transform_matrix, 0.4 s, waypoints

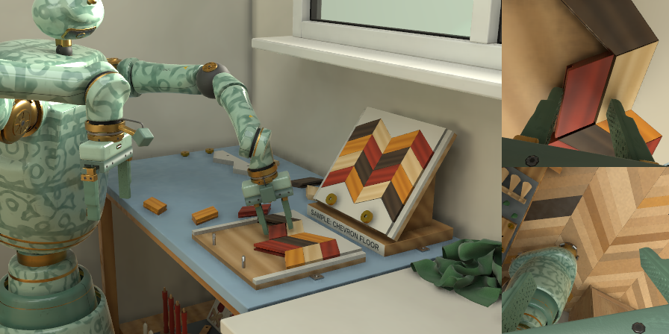R 417 -382 215, 0 0 -100, 0 -100 0, 110. L 633 16 41, 24 7 -97, 93 26 25, 48. Base. Camera 983 -1420 628, -27 92 -29, 96 28 0
right matrix: 1.000 0.002 -0.001 0.417 0.002 -1.000 -0.001 -0.382 -0.001 0.001 -1.000 0.215; gripper: 0.110
left matrix: -0.269 0.932 0.243 0.633 0.963 0.259 0.072 0.016 0.004 0.253 -0.967 0.041; gripper: 0.048
base: 0.000 0.000 0.000

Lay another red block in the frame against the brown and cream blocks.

right matrix: 1.000 0.002 0.000 0.417 0.002 -1.000 -0.001 -0.382 0.000 0.001 -1.000 0.215
left matrix: -0.269 0.932 0.243 0.638 0.963 0.260 0.071 0.018 0.003 0.253 -0.967 0.041
